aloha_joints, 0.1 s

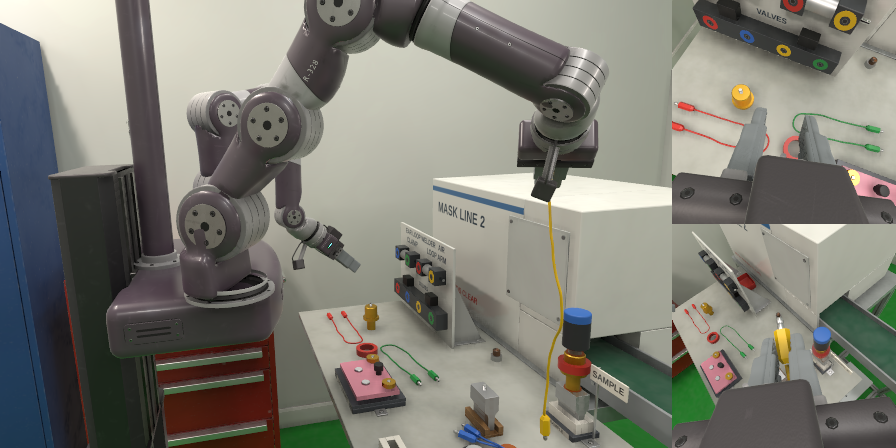R joints 28 36 -14 97 -118 -72 68, 549 -236 512, 44 71 -54, 84 -54 -2, 14. L joints 34 -2 71 113 -21 -49 -1, 376 324 238, 73 15 -67, 20 -98 -1, 34. Torso joints 891. Base. Camera 68 -879 594, 22 96 -19, 97 -23 -3
[0.586, -0.041, 1.236, 1.967, -0.372, -0.854, -0.016, 0.36, 0.488, 0.636, -0.243, 1.685, -2.061, -1.254, 1.184, 0.15, 0.891, 0.000, 0.000, 0.000]

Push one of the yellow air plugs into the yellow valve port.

[0.571, -0.039, 1.238, 1.968, -0.376, -0.860, -0.008, 0.36, 0.471, 0.620, -0.263, 1.640, -2.044, -1.222, 1.294, 0.00, 0.891, 0.000, 0.000, 0.000]
